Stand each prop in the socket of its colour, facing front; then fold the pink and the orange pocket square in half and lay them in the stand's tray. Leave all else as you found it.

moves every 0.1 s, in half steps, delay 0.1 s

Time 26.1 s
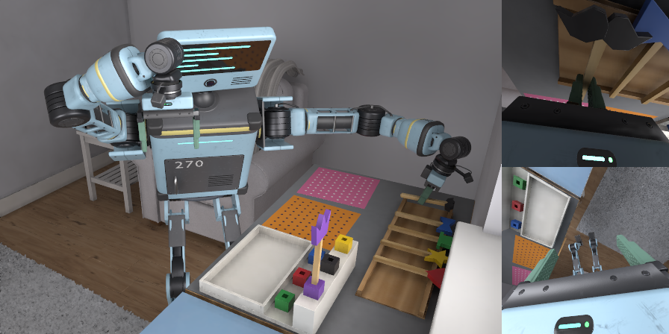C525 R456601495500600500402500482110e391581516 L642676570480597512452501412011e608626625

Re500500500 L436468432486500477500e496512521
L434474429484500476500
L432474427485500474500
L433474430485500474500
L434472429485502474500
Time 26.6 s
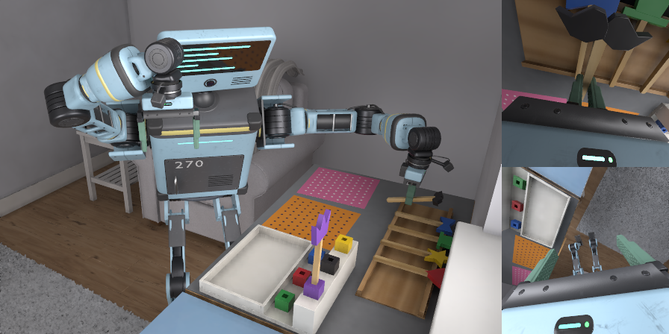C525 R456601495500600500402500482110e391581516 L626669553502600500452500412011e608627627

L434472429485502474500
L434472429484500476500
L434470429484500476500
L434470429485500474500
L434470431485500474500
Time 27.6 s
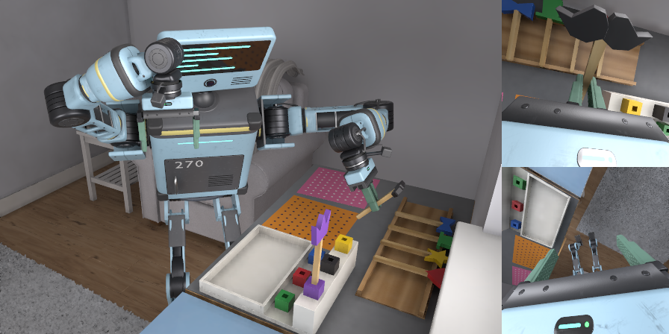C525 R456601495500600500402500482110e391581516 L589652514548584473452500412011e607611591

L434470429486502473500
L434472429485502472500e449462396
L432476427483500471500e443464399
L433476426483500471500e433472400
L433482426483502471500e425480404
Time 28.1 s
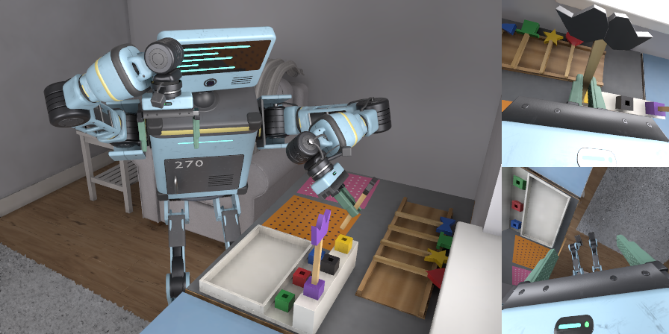C525 R455601495500600500402500482110e391581516 L570645494568563462451500413011e592602563

L433486426483502471500e415478410
L436488428483502471500e408474420
L442488431485502472500e411484431
L453492447488500478500e429500447
L468496464491500485500e451504465
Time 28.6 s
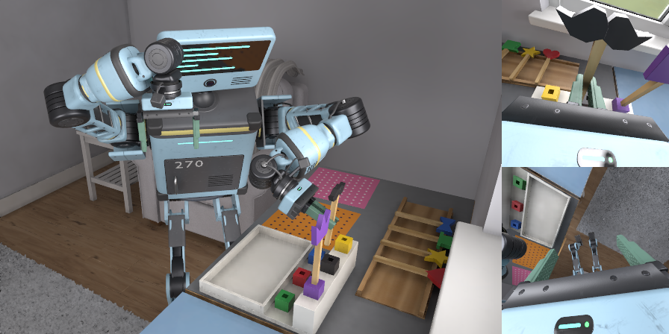C525 R455601495500600500402500482110e391581516 L553642475581536455451500413011e569598543

L485496482
hold
hold
L517510492
L532518482
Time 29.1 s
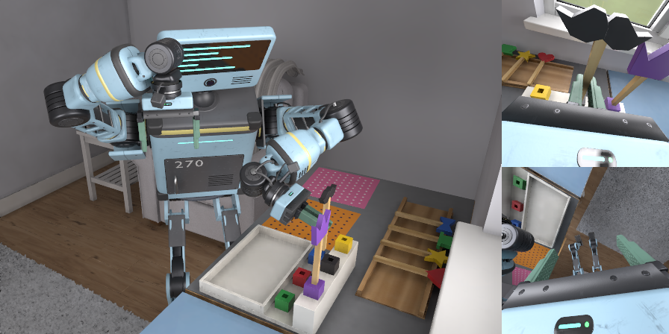C525 R455601495500600500402500482110e391581516 L553642473582534454451500413011e566598541

L527522486
L511524493
L503528499
L500532500
L500536500e495516492
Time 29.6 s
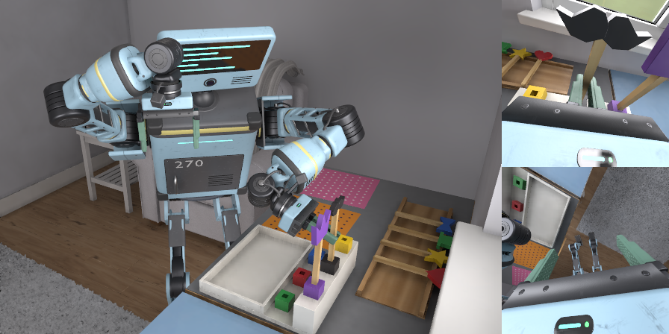C525 R455601495500600500402500482110e391581516 L557649471582534454451500413011e568603541

L500536500e495516492
L500522500e498508496
hold
L500504500
hold
L500504500502500501519
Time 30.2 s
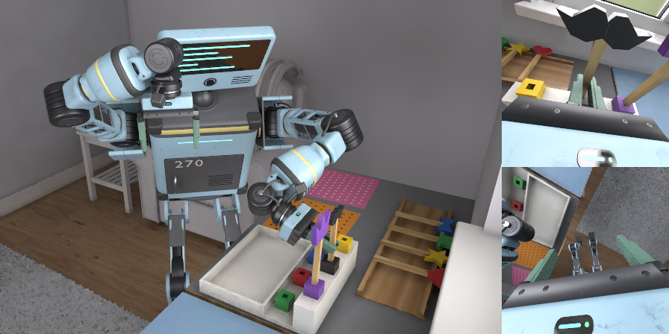C525 R455601495500600500402500482110e391581516 L557654471582534454451500413011e567605540

hold
hold
hold
L496496502500500500510
L483484508
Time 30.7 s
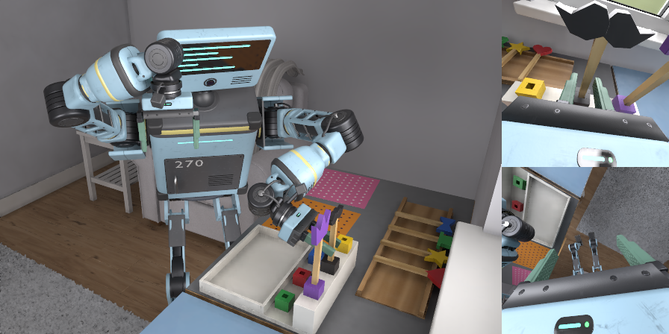C525 R456601495500600500402500482110e391581516 L557654471582535454451500413040e567605540

L471472520
L477470537505500510500
L495476551512500519500e530466531
L519490556516500527500e544458546
L535504554518500532500e560476556
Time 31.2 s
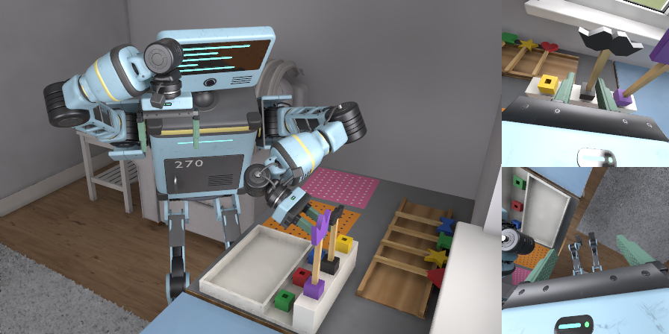C525 R455601495500600500402500482110e391581516 L554648481576548457450500413040e573598546

L540510553518498532500e568494561
L541510551518498532500
L540508550518500532500
L541510549519500533500
L545514544519498533500
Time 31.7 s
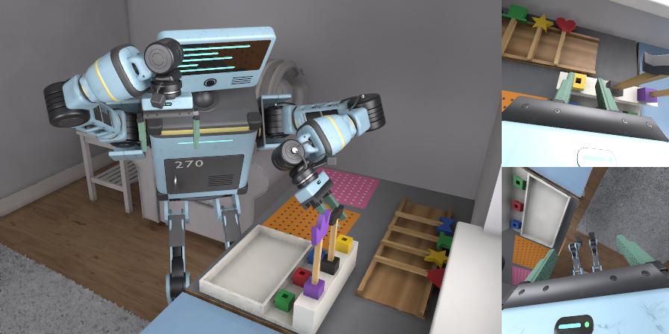C525 R455601495500600500402500482110e391581516 L565651495557575468451500413040e591599563

L548518541518498532500
L552522537518500532500
L554526534519500530500
L558530529519500530500
L561534523518498532500
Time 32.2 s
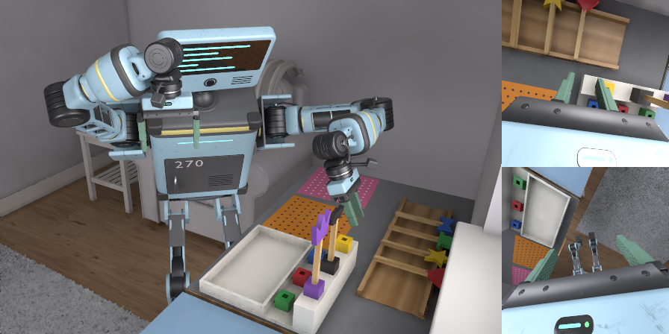C525 R456601495500600500402500482110e391581516 L579657505531593482451500413040e602607580

L563534520518498532500
L563536520519500533500
L563536520518500532500
L564534518518500532500
L566532519518500532500
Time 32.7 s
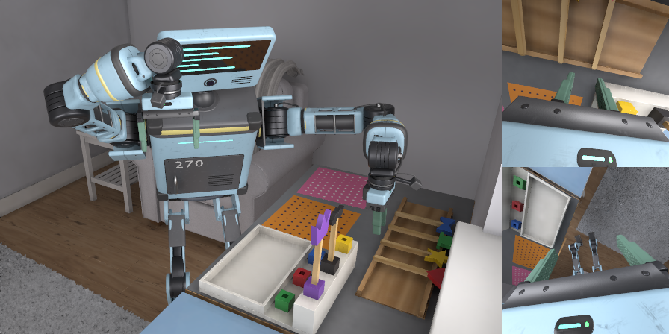C525 R456601495500600500402500482110e391581516 L597666510501600499451500413040e606614587

L563532520519500530500
L561532519519500530500e491506476
L558530517517500529500e487504464
L546522512512500522500e490508463
L531516510508500514500e492512471
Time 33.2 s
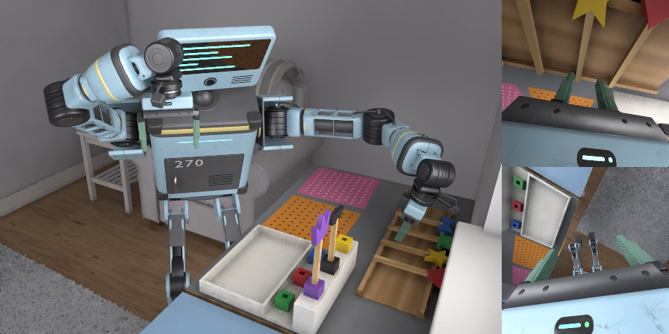C525 R456601495500600500402500482110e391581516 L613675515472595516451500413040e604617580

L517506506505500508500e494506482
hold
hold
hold
L501526498501498498500
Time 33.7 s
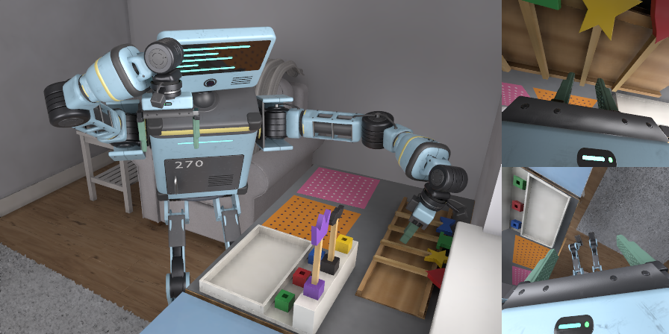C525 R455601495500600500402500482110e391581516 L615676516470594517451500413040e603618578

L504550498501496498500
L503556499
L500546500498498499500
L500528500
hold
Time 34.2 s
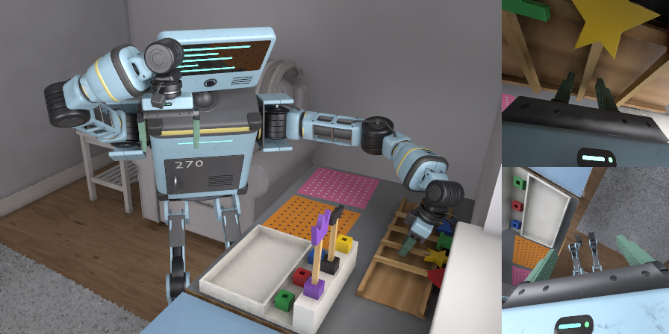C525 R456601495500600500402500482110e391581516 L615687516471594516453501412040e603622577

hold
L500498500500500500460
hold
L500500500
hold
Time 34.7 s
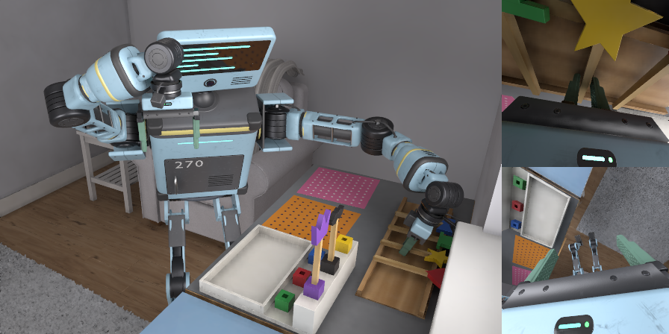C525 R456601495500600500402500482110e391581516 L615687516471594516453501412011e603622577

hold
hold
L500496500
L498478499
L494454499499500497500
L476440497493500489500
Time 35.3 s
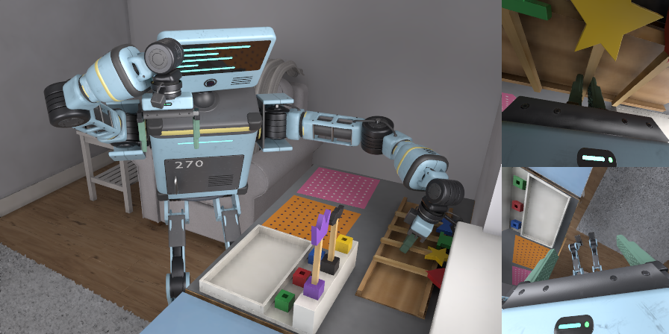C525 R456601495500600500402500482110e391581516 L615682515471594516453501412011e603621578

Re500500500 L455438493488500478500e514464546
L440444491485502472500
L432452489484502469500
L430456487484500469500
L430456487483500471500
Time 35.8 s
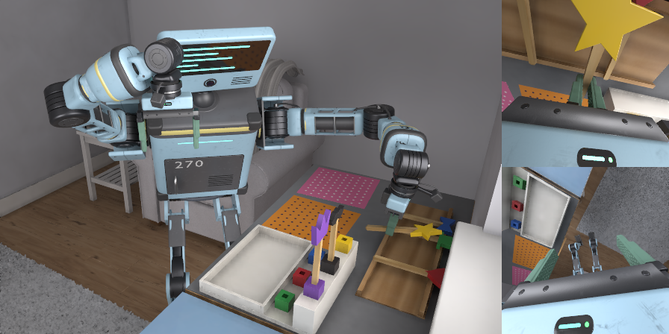C525 R456601495500600500402500482110e391581516 L599668513497600502453501412011e606613588

L431456490481502470500
L431456490482502468500e494474491
L430454487482500468500e487466475
L432454489484500469500e482464465
L437456487484500469500
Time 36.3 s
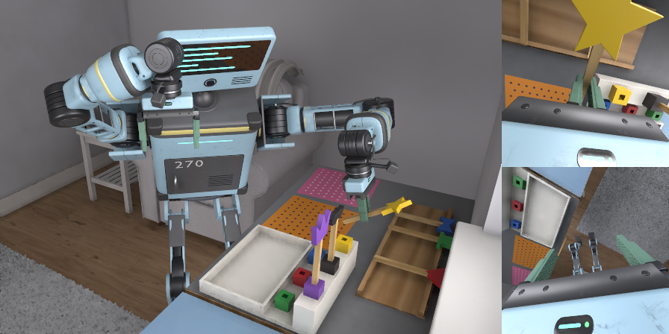C525 R455601495500600500402500482110e391581516 L578654510530594484452500412011e604606584

L443460486482500468500
L451466484482502468500
L462472481484502469500
L470476479482500468500
L479480477482500468500
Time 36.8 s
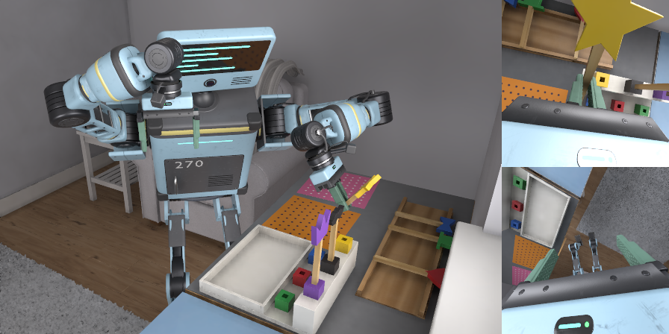C525 R456601495500600500402500482110e391581516 L567646505554579471452500412011e596598572

L486486477482502468500e465480457
L492490474482502468500e468482461
L495490474482500468500e468486461
L497492475484500469500
L497492475484502469500
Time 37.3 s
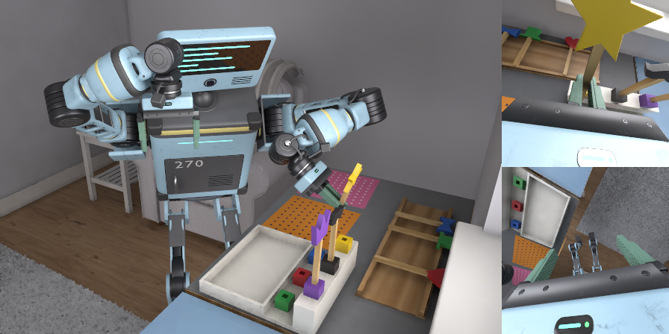C525 R455601495500600500402500482110e391581516 L565643498574553459452500412011e587594561

L498492477483502471500
L497494482486500477500
L498496487492500483500
L499498494
L500500500499500497500
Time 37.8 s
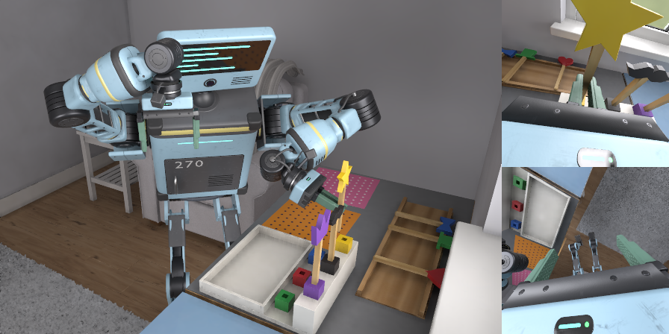C525 R455601495500600500402500482110e391581516 L564642494582534454451501413011e581595555

hold
hold
L514508492
L528516485499500502500
L523522489
L509524496e501506498
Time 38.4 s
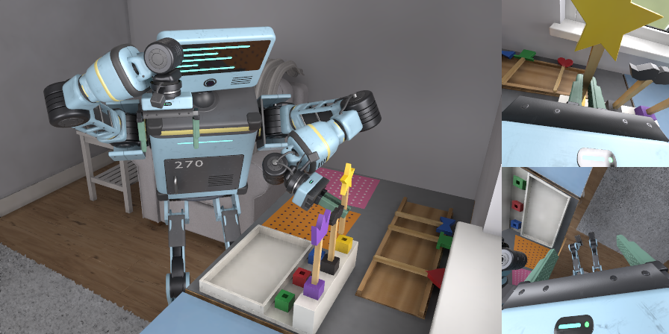C525 R456601495500600500402500482110e391581516 L568644492582534454452500413011e583597555

L502528501
L500530500
L500536500
L500534500
L500520500
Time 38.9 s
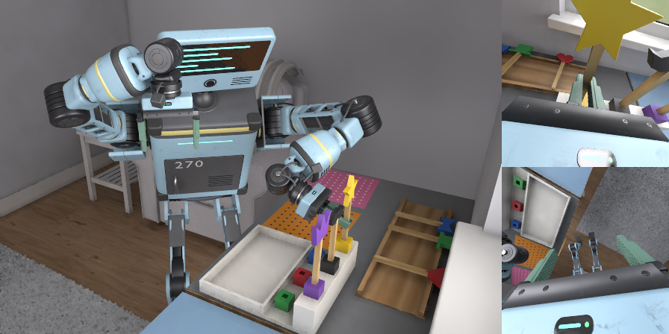C525 R456601495500600500402500482110e391581516 L569653492582534454451500413011e583601553

hold
hold
hold
L500502500502500501519
hold
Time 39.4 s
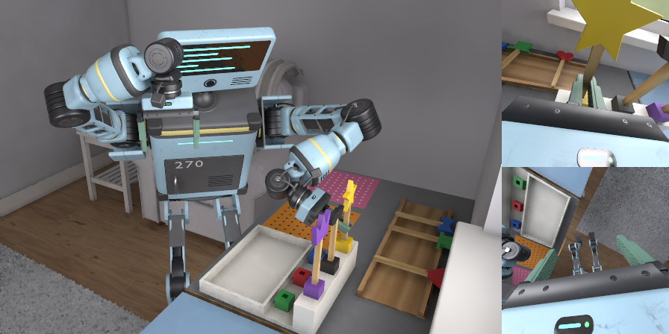C525 R456601495500600500402500482110e391581516 L569654492582534454451500413019e583601553

hold
hold
L490492505500500500510
L475478513e489484495
L472470527503500507500e496474507
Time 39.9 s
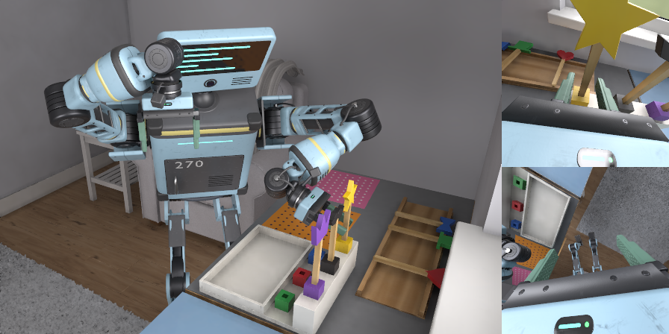C525 R456601495500600500402500482110e391581516 L566652494582534454451500413040e582600552

L483472543509502515500
L505484553513500525500
L527498555515500528500
L538508552518500532500
L540508550519498533500
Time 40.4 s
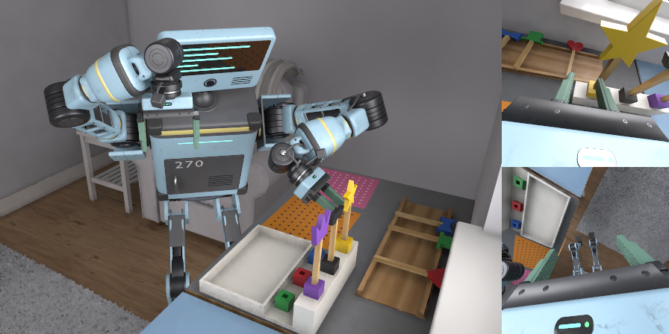C525 R456601495500600500402500482110e391581516 L569649507571557459451500413040e593598568

L540508550518498532500
L540510550518500532500
L542514547518500532500
L545516542518500532500
L548520537518500532500
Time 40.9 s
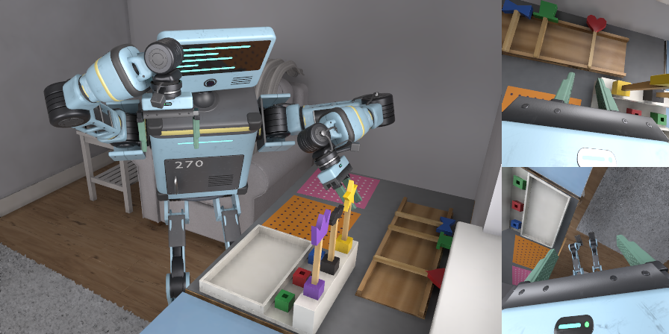C525 R456601495500600500402500482110e391581516 L580652520549582471451499413040e606607591

L553524533518498532500e518546563
L556528527519498530500e514546553
L560532525521500531500
L562534522518500532500
L564534518518500532500
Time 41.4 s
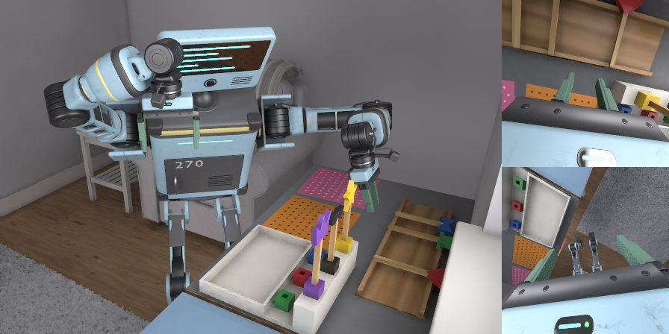C525 R456601495500600500402500482110e391581516 L596660527522597487451500413040e609617606

L564534518518500532500
L562534517518500532500
L564534518519498530500
L564534518519500530500
L562532517519500530500
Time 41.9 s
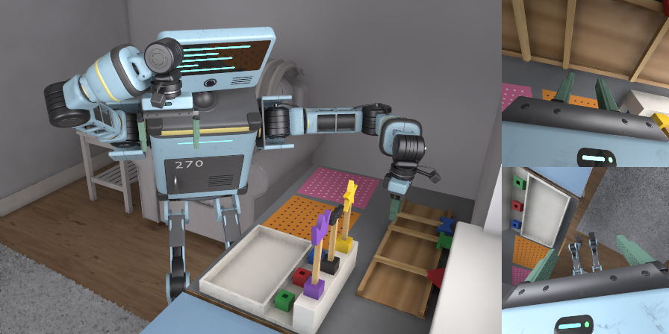C525 R456601495500600500402500482110e391581516 L614669532491600504451500413040e609619606

L559530518517500529500e495494459
L552526515515500526500e494492456
L540518511510500518500e495494459
L526510507507498511500
hold
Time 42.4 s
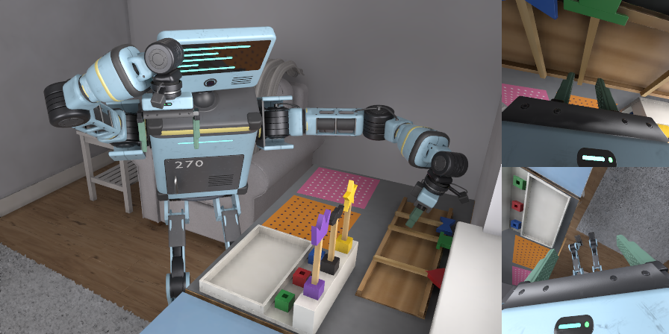C525 R456601495500600500402500482110e391581516 L626675536470594516452500412040e608618595

L502502501500500500500
hold
hold
L502524501
L502548501501498498500
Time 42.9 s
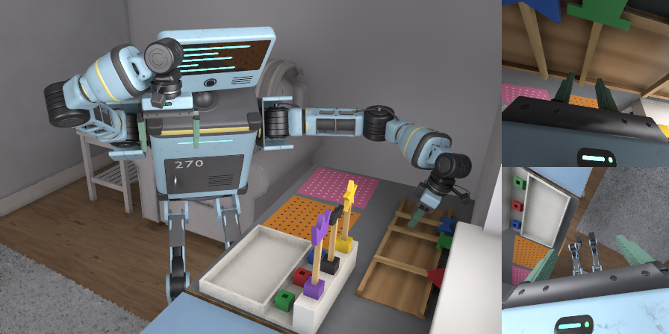C525 R455601495500600500402500482110e391581516 L626677536470594516452499412040e608619595

L501556503
L502548501
L502530501
L500510500
hold
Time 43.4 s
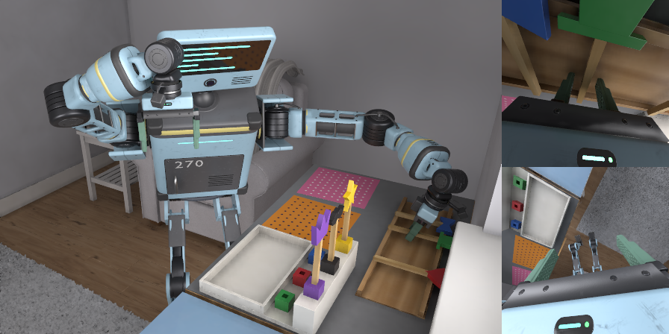C525 R456601495500600500402500482110e391581516 L627687536470594516452500412040e608622594

L500498500500500500460
hold
hold
hold
hold
